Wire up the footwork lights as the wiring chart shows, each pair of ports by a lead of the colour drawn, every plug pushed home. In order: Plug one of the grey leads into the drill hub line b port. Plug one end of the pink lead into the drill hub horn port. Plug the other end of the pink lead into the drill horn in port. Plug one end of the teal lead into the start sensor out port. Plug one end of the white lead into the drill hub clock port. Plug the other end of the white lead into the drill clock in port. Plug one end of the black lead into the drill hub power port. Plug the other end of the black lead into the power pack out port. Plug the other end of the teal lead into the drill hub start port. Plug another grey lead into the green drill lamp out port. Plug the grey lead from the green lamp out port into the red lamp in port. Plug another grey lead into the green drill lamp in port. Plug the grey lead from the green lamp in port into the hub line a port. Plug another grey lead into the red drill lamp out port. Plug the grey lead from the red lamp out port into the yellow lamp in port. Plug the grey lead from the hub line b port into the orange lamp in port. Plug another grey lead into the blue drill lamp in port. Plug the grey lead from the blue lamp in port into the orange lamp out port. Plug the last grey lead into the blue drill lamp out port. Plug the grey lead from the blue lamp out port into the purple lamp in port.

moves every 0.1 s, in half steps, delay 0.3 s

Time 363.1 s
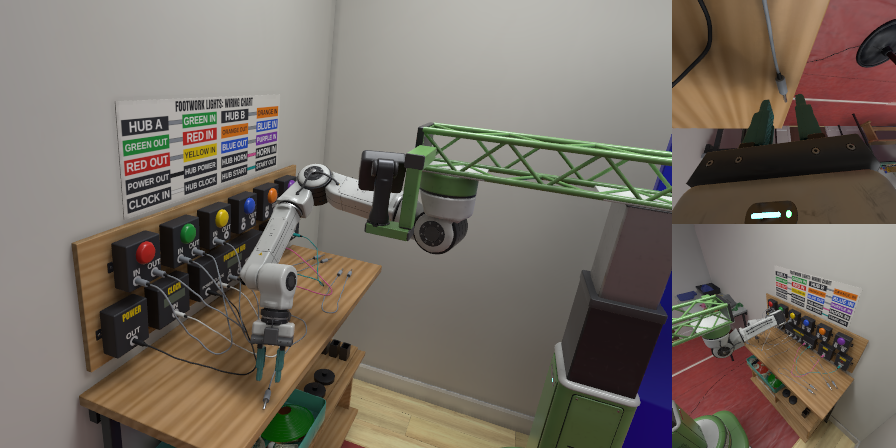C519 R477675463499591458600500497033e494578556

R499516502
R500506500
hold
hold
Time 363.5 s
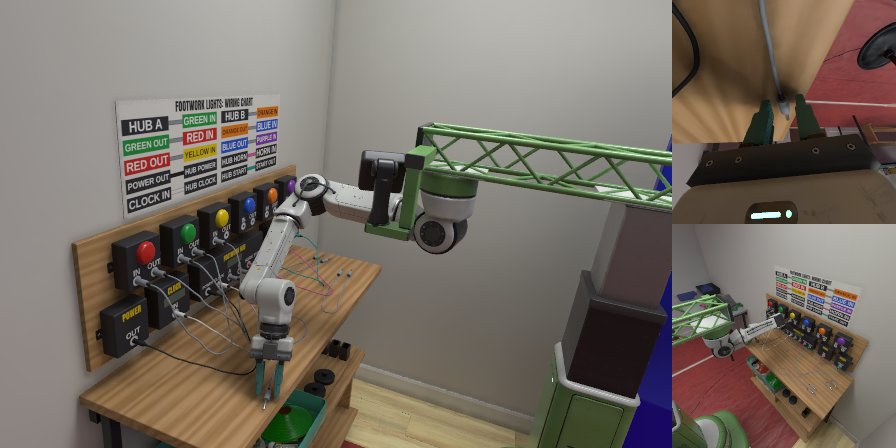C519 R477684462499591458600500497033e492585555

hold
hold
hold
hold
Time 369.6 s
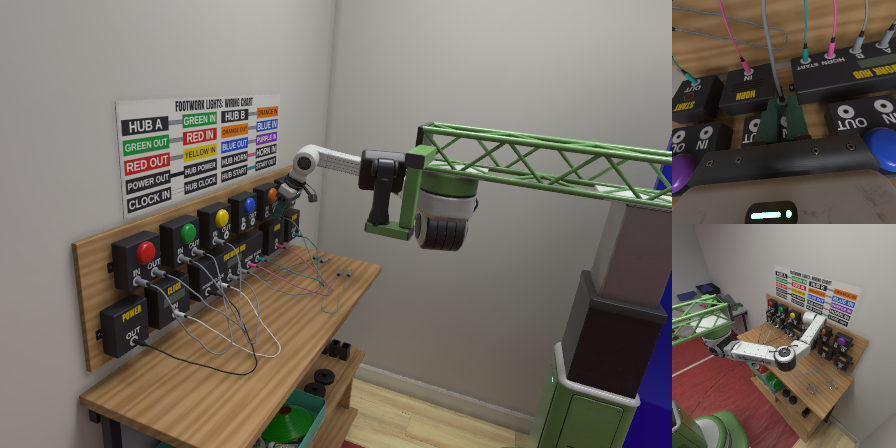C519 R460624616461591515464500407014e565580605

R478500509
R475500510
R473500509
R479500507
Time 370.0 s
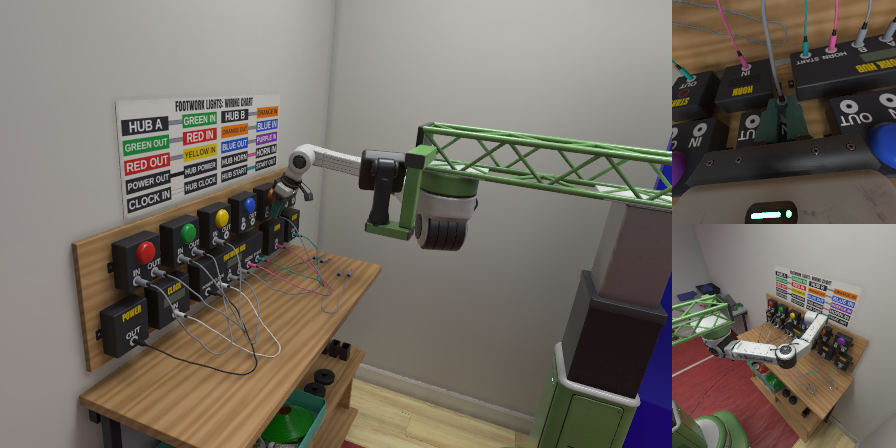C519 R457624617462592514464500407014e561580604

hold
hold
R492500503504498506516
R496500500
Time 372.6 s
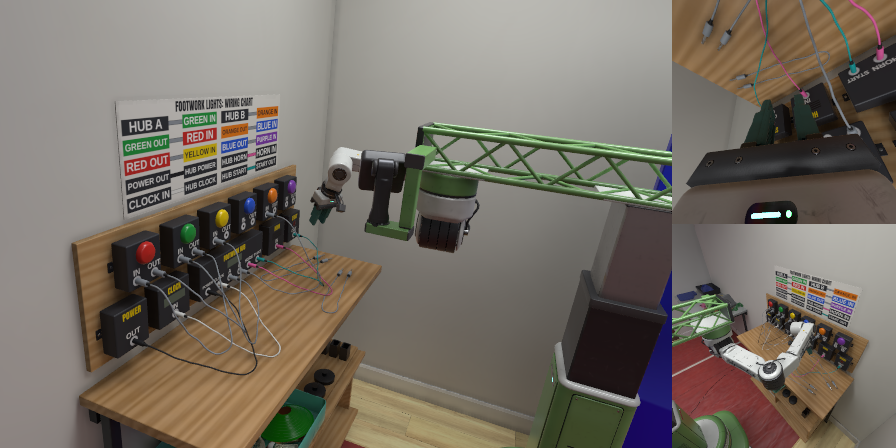C519 R497629619475591534420500440030e594577603

R561598545500570500503
R543602545500564500500
R526594542501556498500
R514574531501542498500
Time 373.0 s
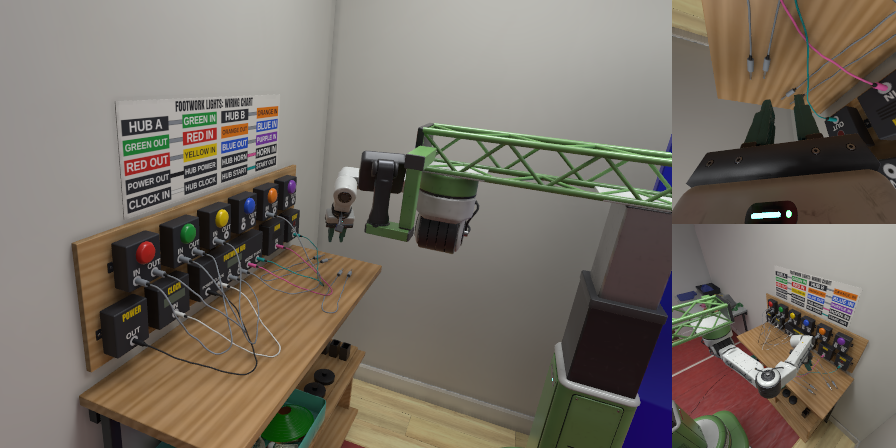C519 R515649628496591542400500490030e599583602

R506548520500526500500
R504522511500512500500
R501508503
hold
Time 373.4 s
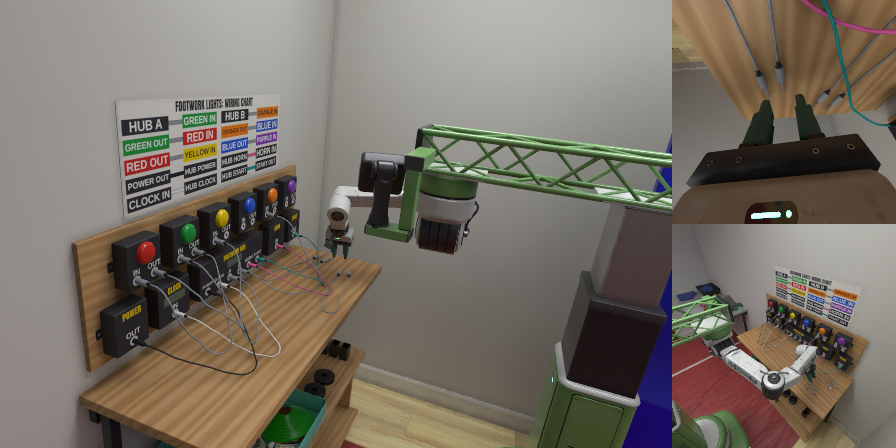C519 R519665635510591541403500524033e594595603

hold
hold
R500512500
R500526500
R501546498
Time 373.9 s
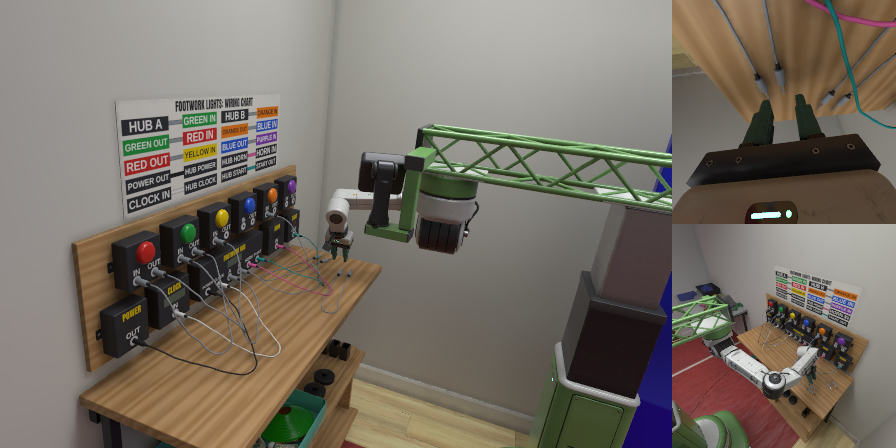C519 R520668636513591540404500529033e593597604

R501558498
R503558499
R502546501502500501467
R500530500
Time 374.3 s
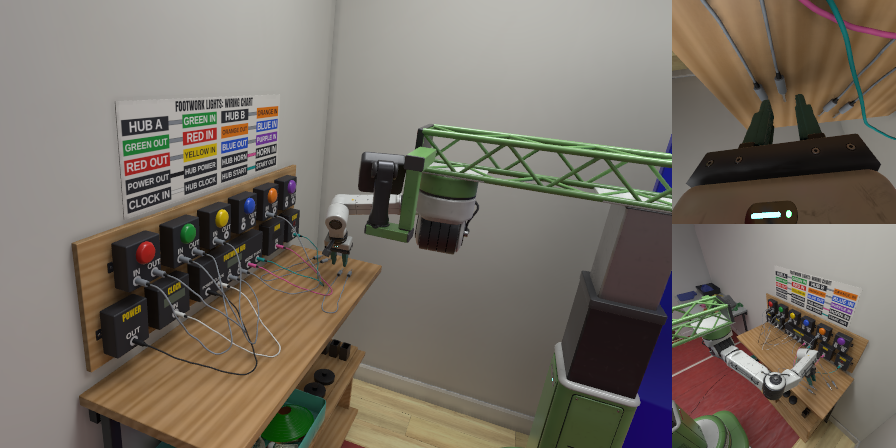C519 R520675636513591540404500529033e592599603

R500516500
hold
hold
hold
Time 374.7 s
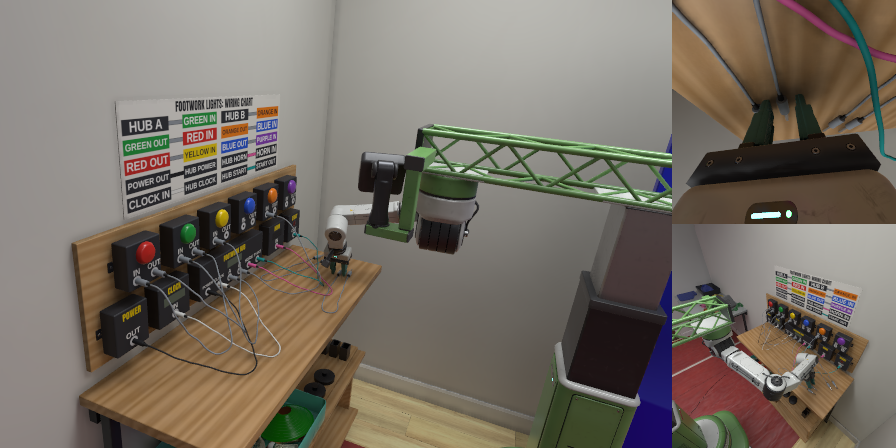C519 R520684636512590541404500529033e591604603

hold
hold
hold
R500486500
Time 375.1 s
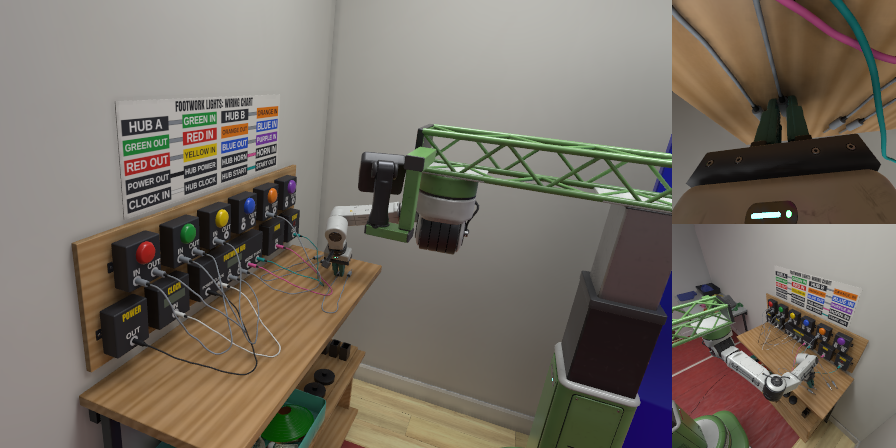C519 R520684636512590541404500529014e591605603

R500468500e506488501
R503440499e510472503
R504418500e516454503
R510398503503498499500e519440502
R517386506505496498500e525434499
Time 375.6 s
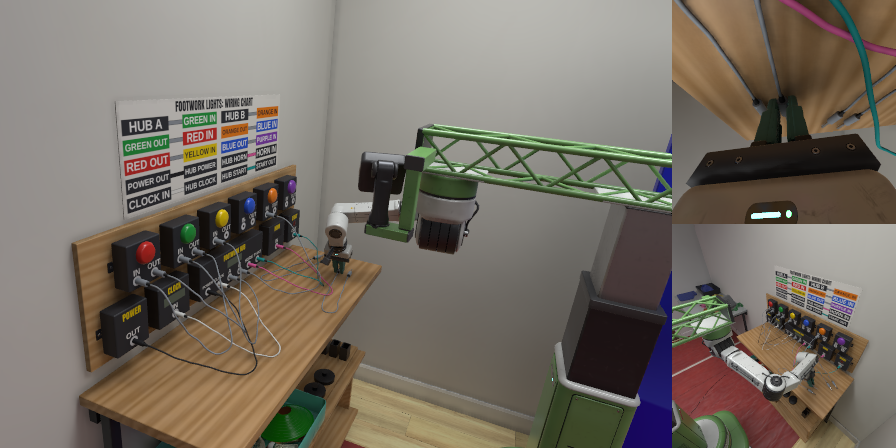C519 R520680636512590541404500529014e591604603

R523378507505496498500
R528376507505494498500
R531374509508494497500
R531374509508494497500e536426482
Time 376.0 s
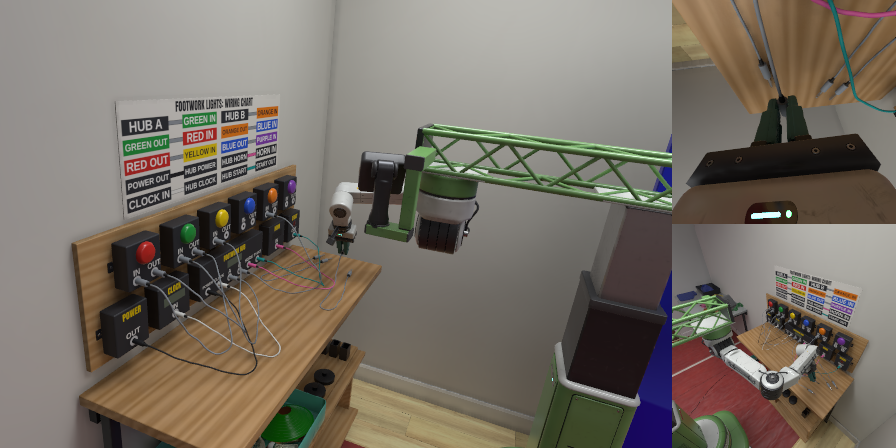C519 R522661637512590543404500528014e596592603

R529374509508494497500e533428478
R529376509508494497500e532432475
R530374508508494497500e528434474
R531374509508494497500
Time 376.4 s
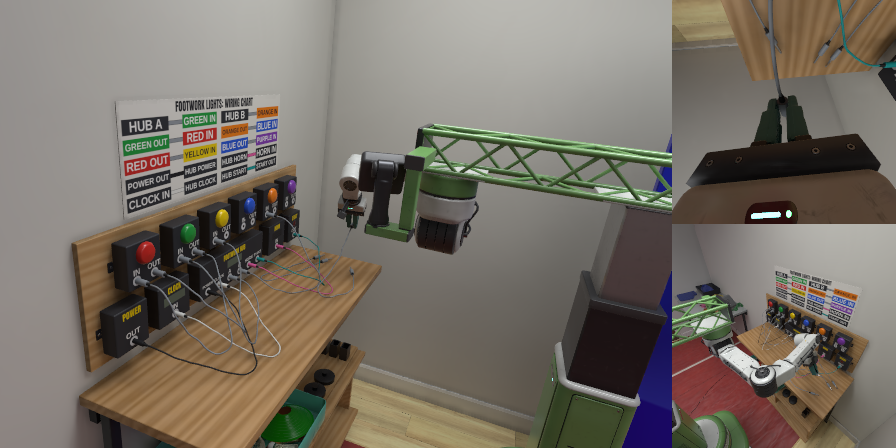C519 R529632639511587549403500523014e603576600

R531374510510494498500
R529372509512492499500
R521370508514488498500
R514366509520486496500e518450467
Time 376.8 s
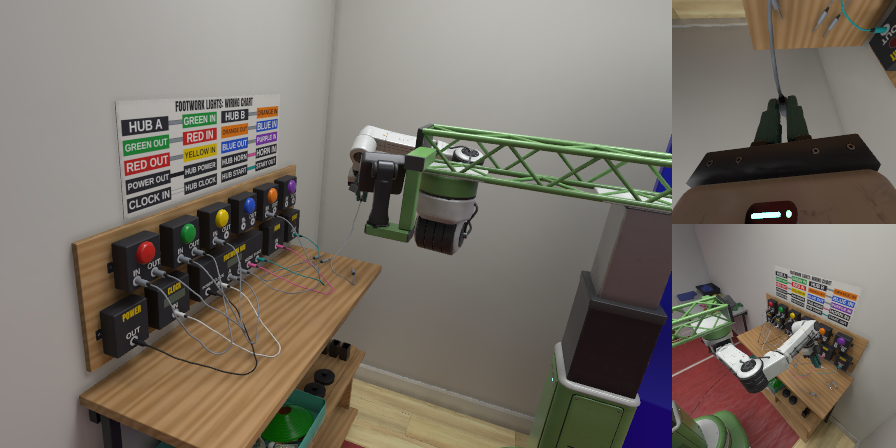C519 R535605640510583554402500518014e610562595

R505364509528480498500e515474478
R499366506532478498500e519480480
R497380505530478499500e517480479
R496396505527480500500e511496492
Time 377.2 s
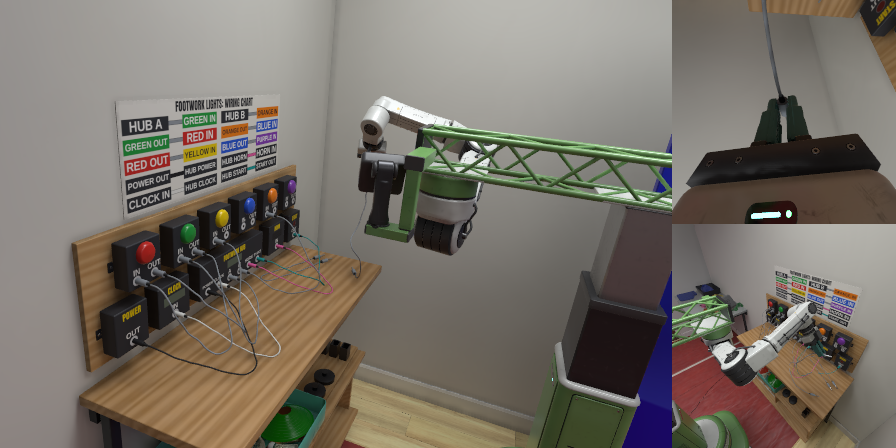C519 R539578642506576564400500509014e615549587

R497412505523484502500e508506497
R498422504519486502500e508498493
R496426503519486502500e508490488
R496426503519486502500e504502500
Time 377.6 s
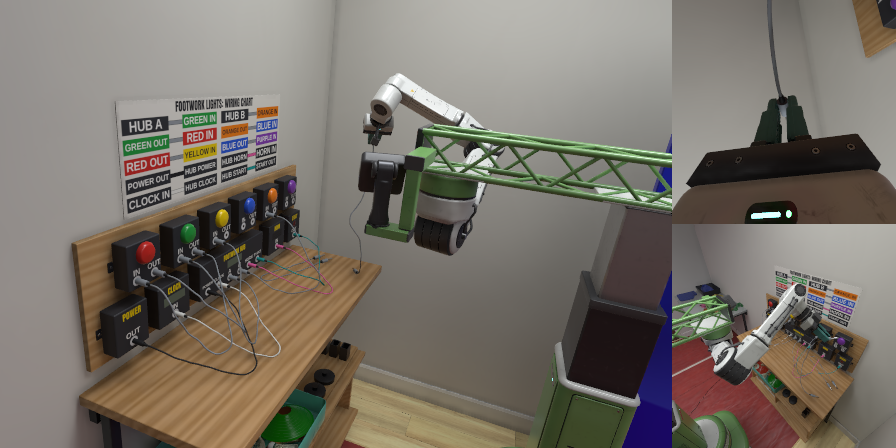C519 R539554643495562578400500493014e618546584

R496426503519486502500e500512509
R497428501519486502500e500508504
R497420501520486505500e502498496
R497412501522484506500
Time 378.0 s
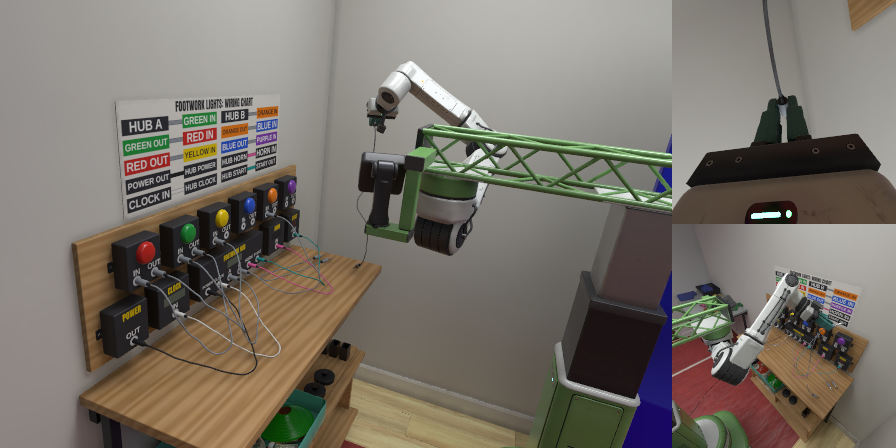C519 R538538644486551585401500483014e619546583

R495406502522482506500
R496406500523482507500
R496422500519486507500
R498446499513492504500
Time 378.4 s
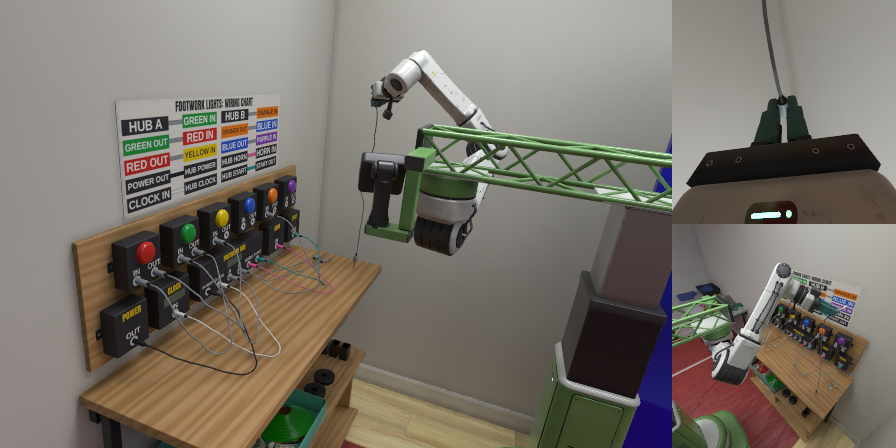C519 R537521644474538589404500472014e619546583

R498474499
R500490500502498501500
hold
R500500500
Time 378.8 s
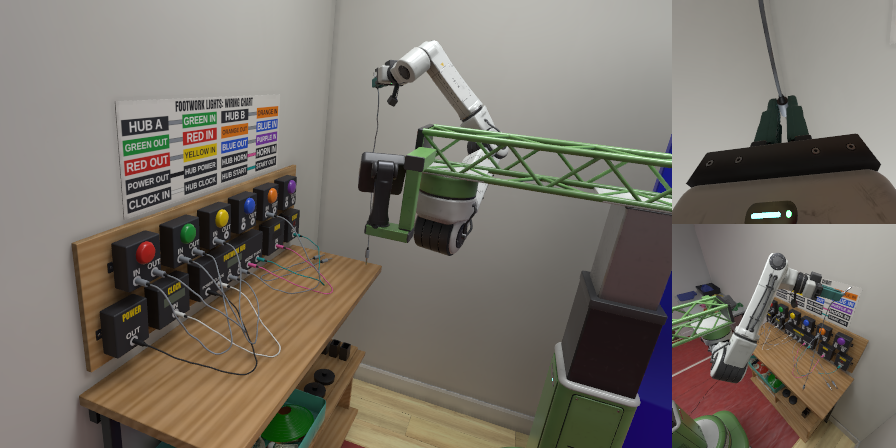C519 R536507644466526590407500464014e619544582

hold
hold
hold
hold
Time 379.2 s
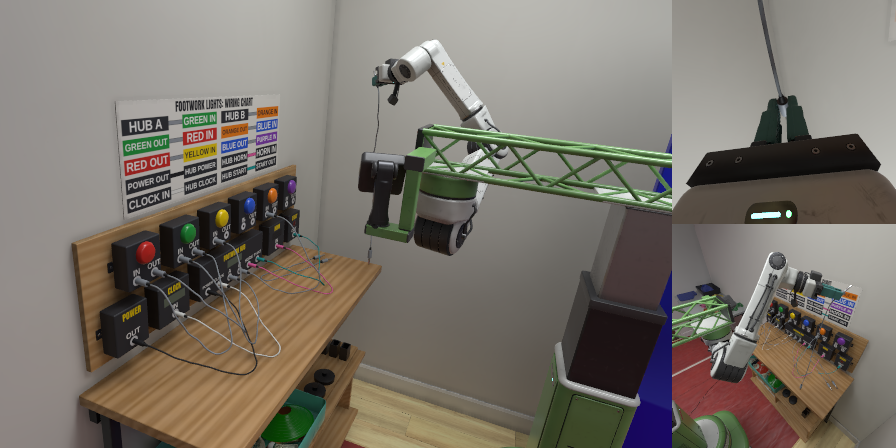C519 R536506644465526590407500464014e619544582

hold
hold
hold
hold
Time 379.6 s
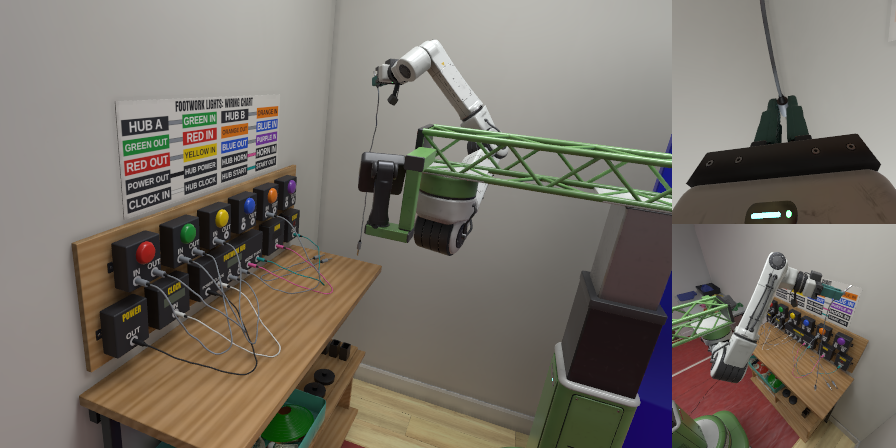C519 R536507644465526590407500464014e619544582

hold
hold
hold
hold
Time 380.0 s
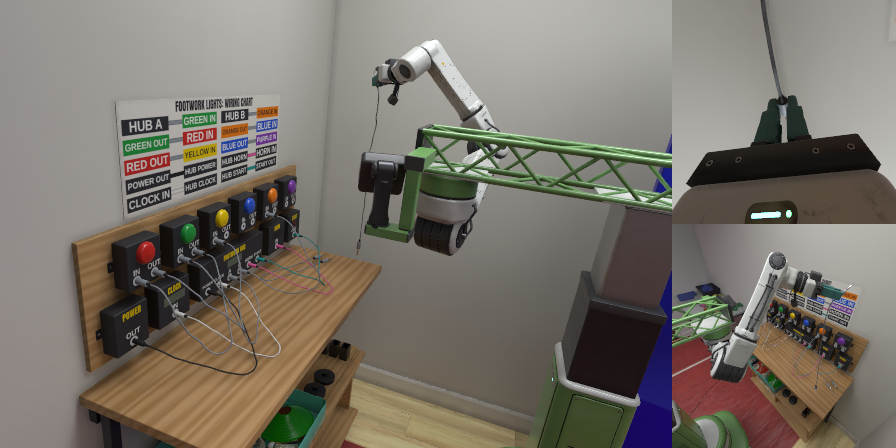C519 R536507644465526590407500464014e619544582

hold
hold
hold
hold
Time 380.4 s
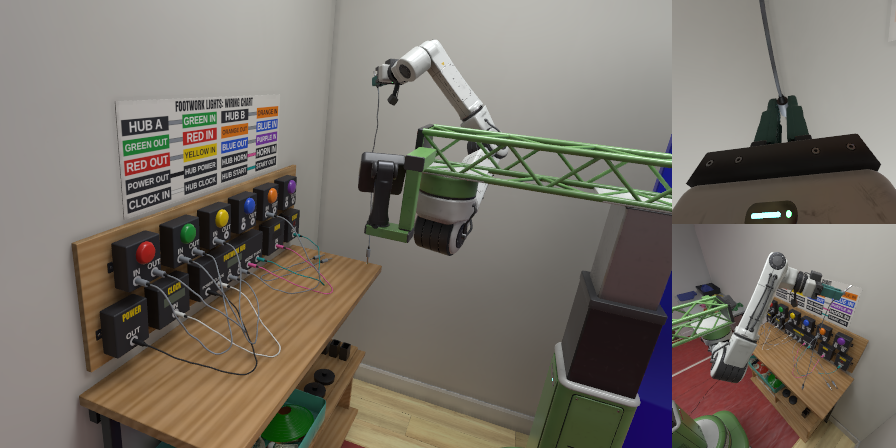C519 R536507644465526590407500464014e619544582

hold
hold
hold
hold
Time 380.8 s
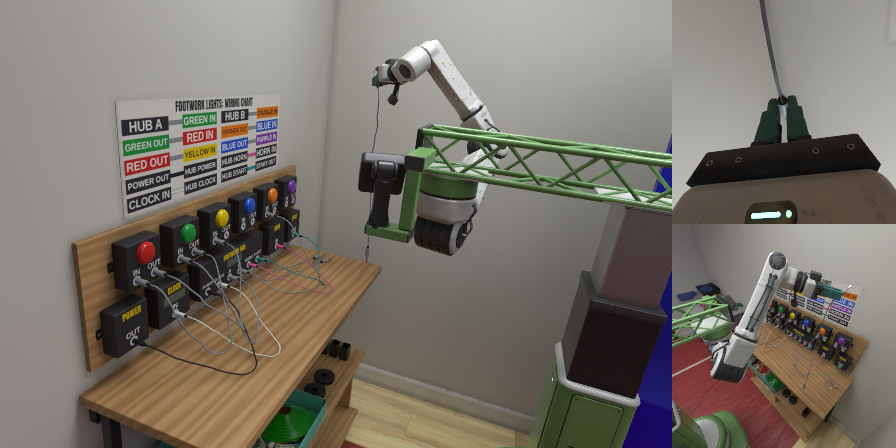C519 R536507644465526590407500464014e619544582

hold
hold
hold
hold
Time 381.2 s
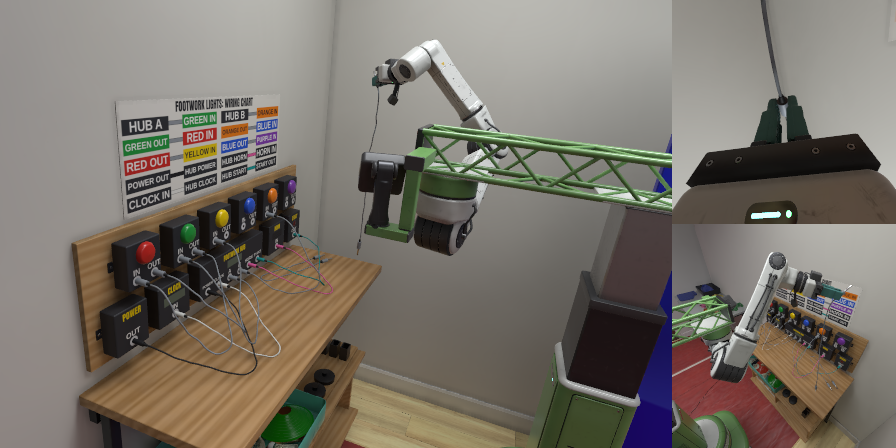C519 R536507644465526590407500464014e619544582

hold
hold
hold
hold
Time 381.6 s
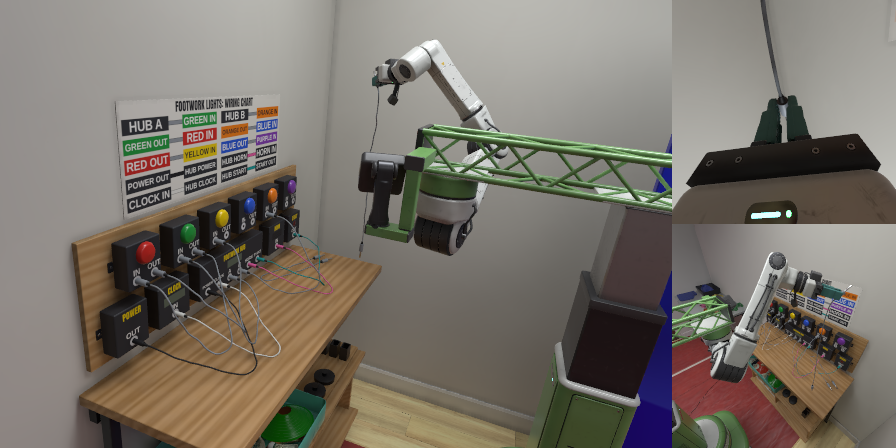C519 R536507644465526590407500464014e619544582

hold
hold
hold
hold
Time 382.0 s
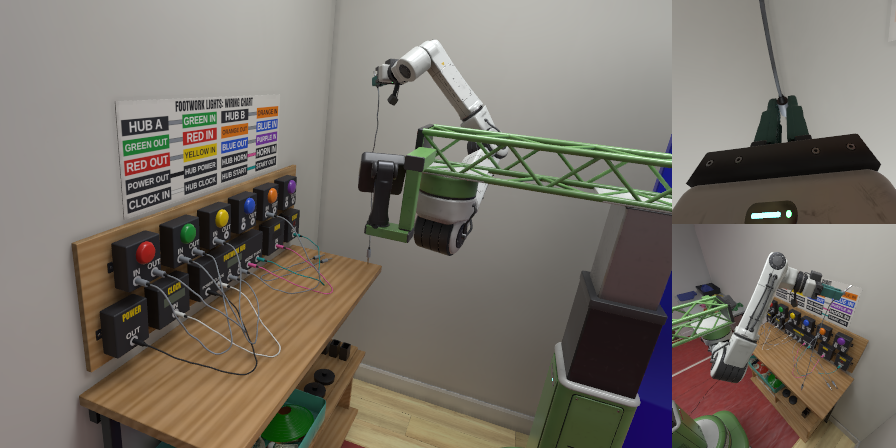C519 R536507644465526590407500464014e619544582

hold
hold
hold
hold
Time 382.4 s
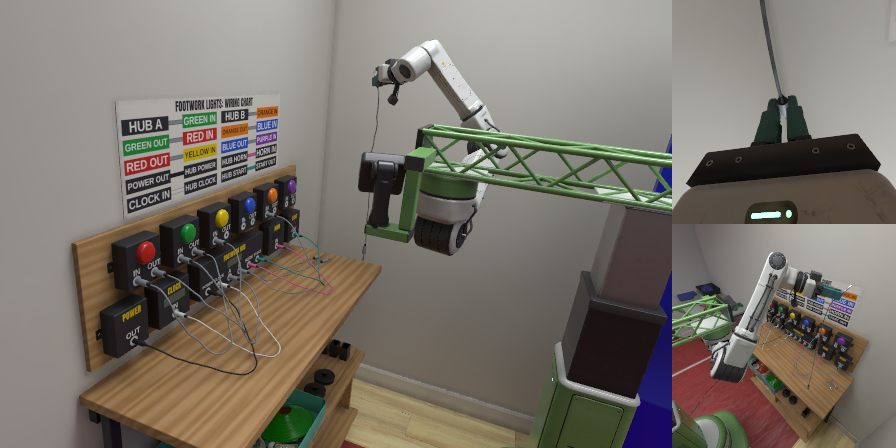C519 R536507644465526590407500464014e619544582

hold
hold
hold
hold
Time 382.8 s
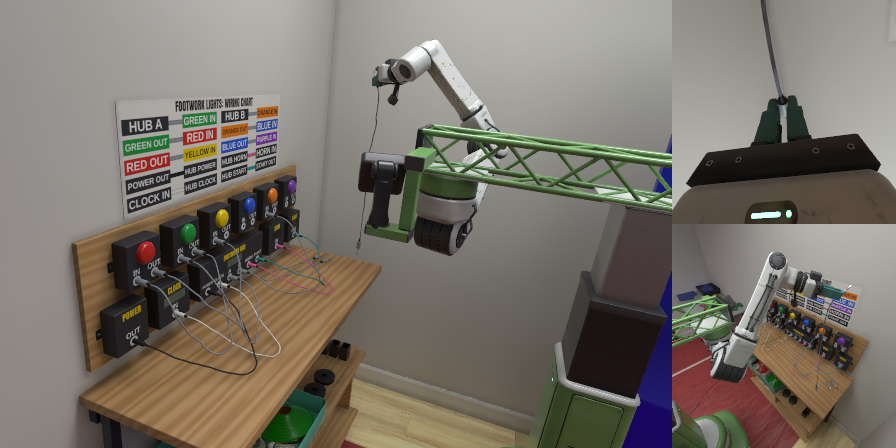C519 R536507644465526590407500464014e619544582

hold
hold
hold
hold
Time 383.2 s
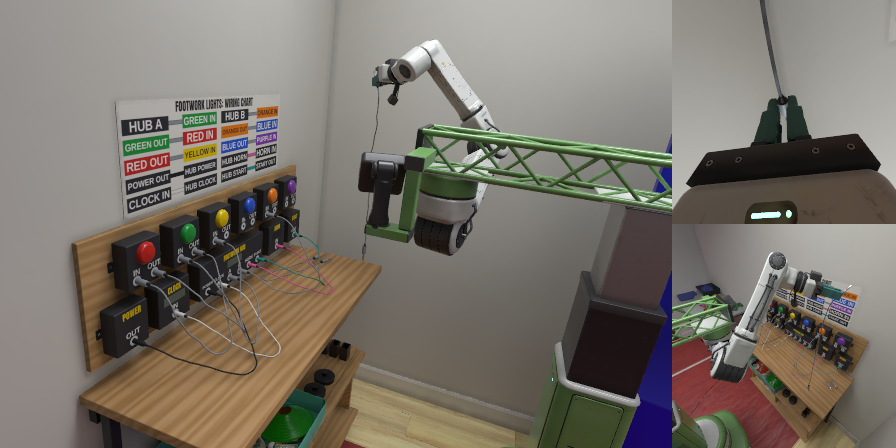C519 R536507644465526590407500464014e619544582

hold
hold
hold
hold
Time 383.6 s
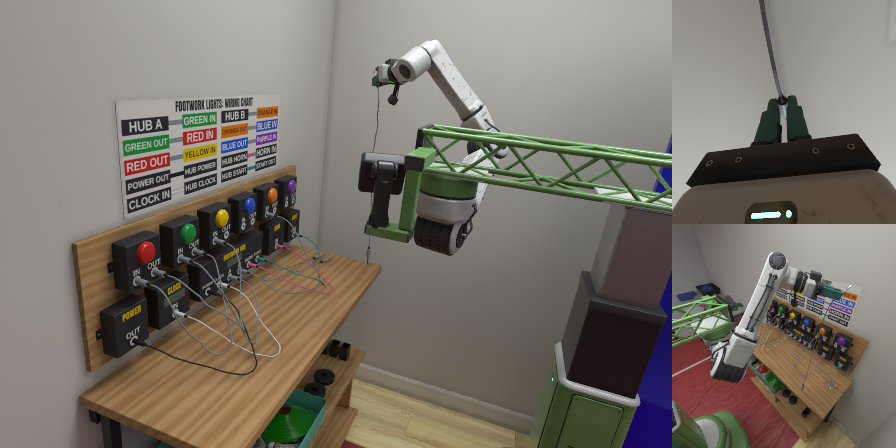C519 R536507644465526590407500464014e619544582

hold
hold
hold
hold
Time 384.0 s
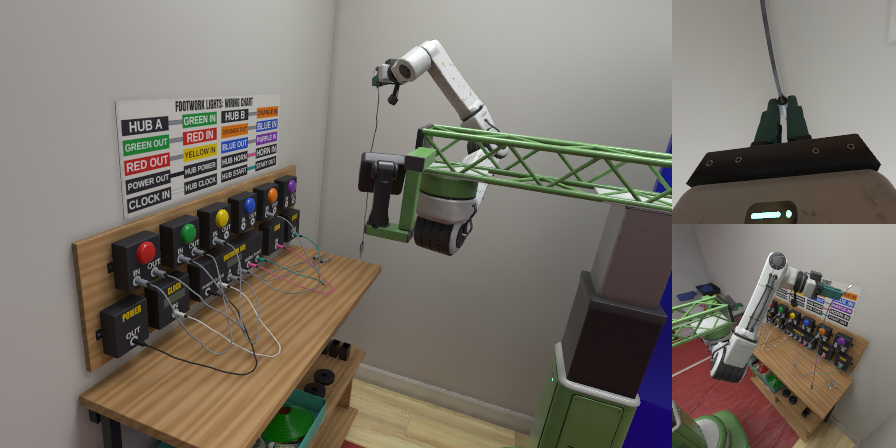C519 R536507644465526590407500464014e619544582

hold
hold
hold
hold
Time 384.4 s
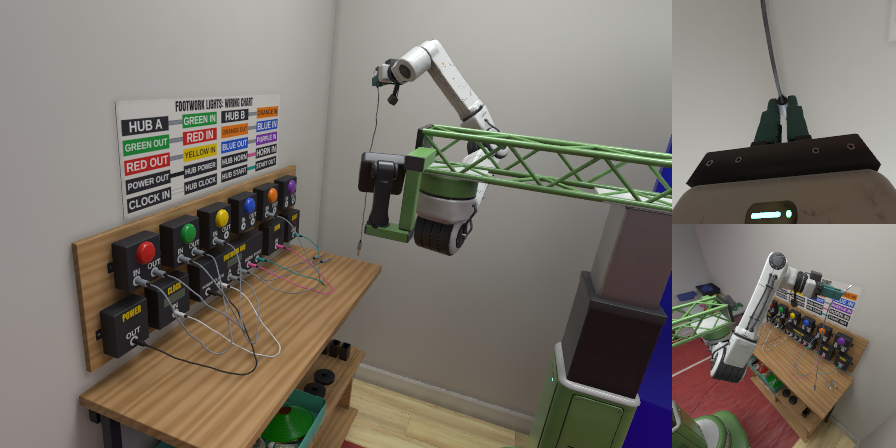C519 R536507644465526590407500464014e619544582

hold
hold
hold
hold
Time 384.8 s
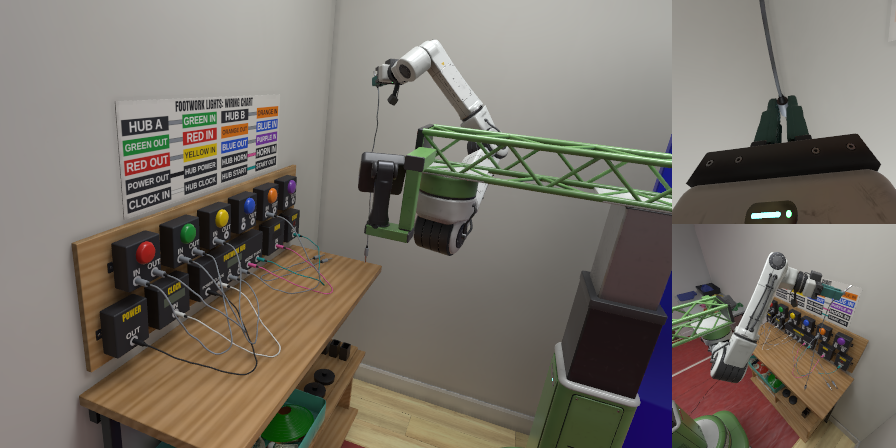C519 R536507644465526590407500464014e619544582

hold
hold
hold
hold
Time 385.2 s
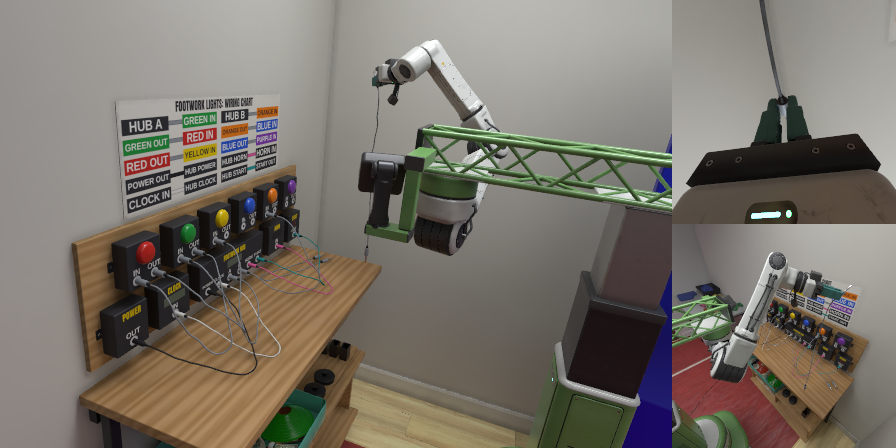C519 R536507644465526590407500464014e619544582

hold
hold
R498502499
R492510498502492501500
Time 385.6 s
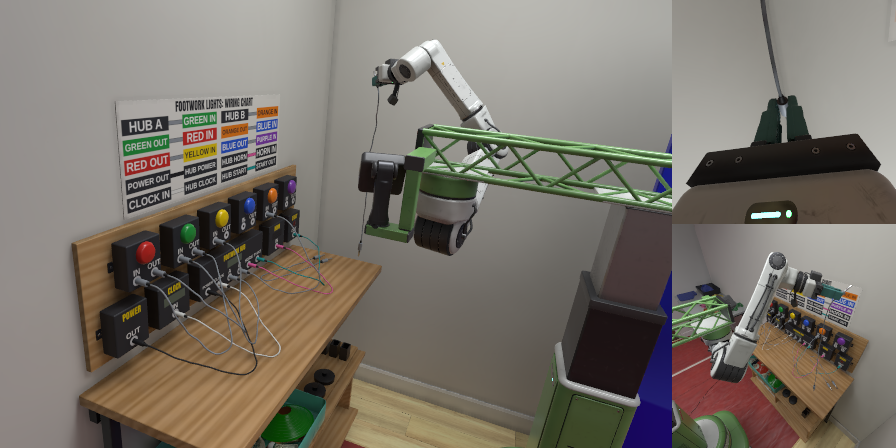C519 R536507644465526590407500464014e619544582

R481522498502486501500
R473544496500480500500e506550525
R467564491500476500500e508564529
R472580489500480500500e516568521
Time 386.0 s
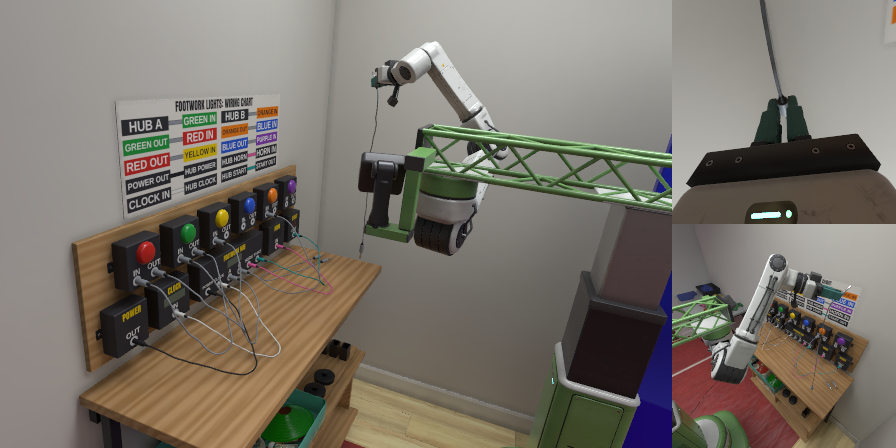C519 R535508644462526589408500461014e620545582

R481590484498488499500e521564512
R481600475493490497500e517560511
R476608466486486491500
R464614456479478483500
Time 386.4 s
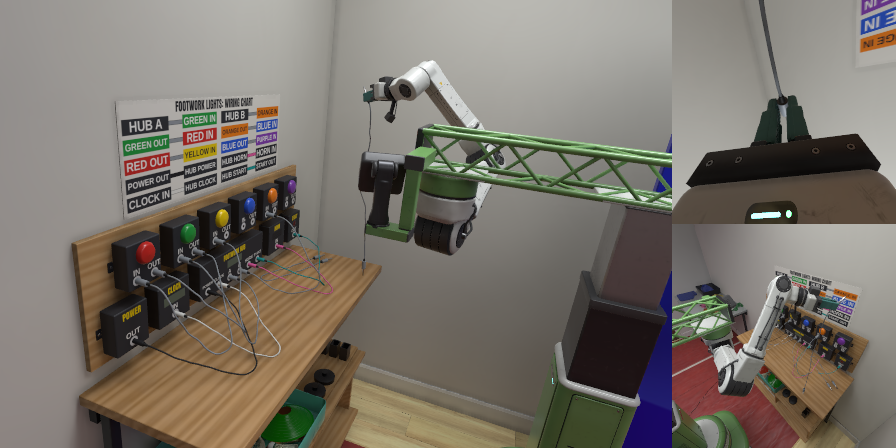C519 R529522642450526583414500448014e622557587

R455620445473470478500
R449624440470466474500
R449624435469464472500
R449624435471462468500e460536527
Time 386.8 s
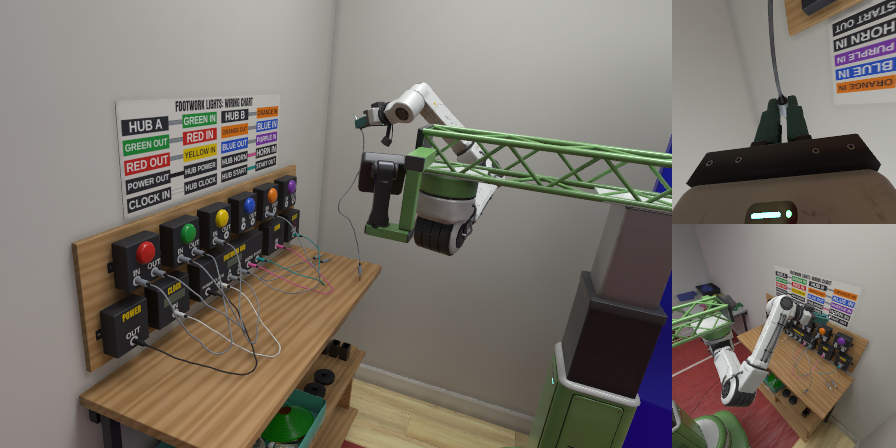C519 R525542636444535575420500440014e625569589

R450622434472462466500e455534529
R452622434475464464500e450530529
R453616433480466464500
R450606429483470467500
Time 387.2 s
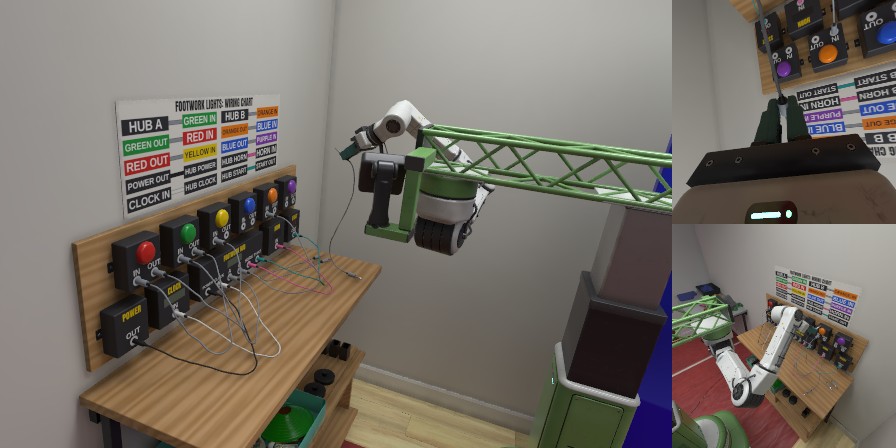C519 R514568623438561550437500422014e620577593

R444590424486478473500
R438570417492488480500
R433554410495494487500
R430544406495498491500
